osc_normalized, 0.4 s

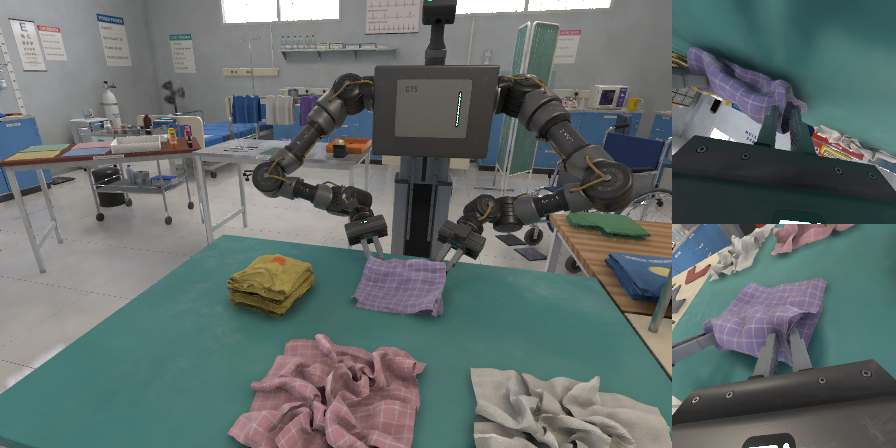R 460 -122 827, 78 38 -50, 29 -92 -24, 18. L 472 46 828, 72 -48 -50, 42 87 -24, 18. Base. Camera 1341 -49 1277, -91 -19 -37, -20 98 0

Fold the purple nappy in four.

[-0.016, -0.011, 0.002, 0.002, 0.041, 0.006, 0.55, -0.016, 0.015, 0.000, 0.002, 0.040, 0.001, 0.52, 0.000, 0.000, 0.000]
